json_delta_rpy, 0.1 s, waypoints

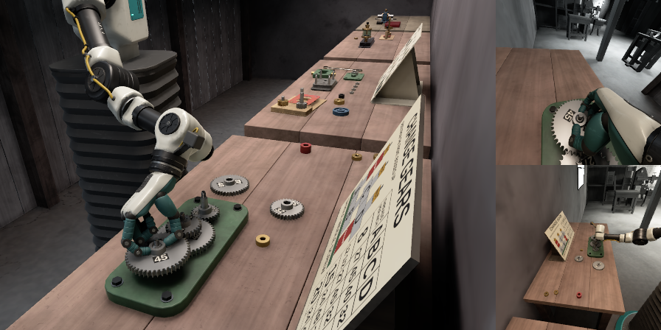R 423 -718 922, 32 -30 -90, -69 -73 0, 12, tips 17 28 107, 17 66 109, 7 45 63, -10 43 55, -22 42 51. Base. Camera 709 -1220 1354, -21 87 -44, 97 22 -3

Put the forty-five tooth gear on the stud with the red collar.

{"arm": {"position": {"x": -0.5, "y": 0.5, "z": -1.2}, "rotation": {"roll": 0.2, "pitch": 0.0, "yaw": 0.3}, "grip": 0.19, "thumb": {"thumb_x": -0.8, "thumb_y": -5.2, "thumb_z": 1.2}, "index": {"index_x": -0.7, "index_y": 4.6, "index_z": 0.1}, "middle": {"middle_x": 0.0, "middle_y": 0.0, "middle_z": -0.1}, "ring": {"ring_x": -0.1, "ring_y": 0.3, "ring_z": -0.2}, "little": {"little_x": 0.4, "little_y": 0.0, "little_z": 0.0}}, "base": {"forward": 0.2, "left": 0.1, "turn_left": 0.0}}
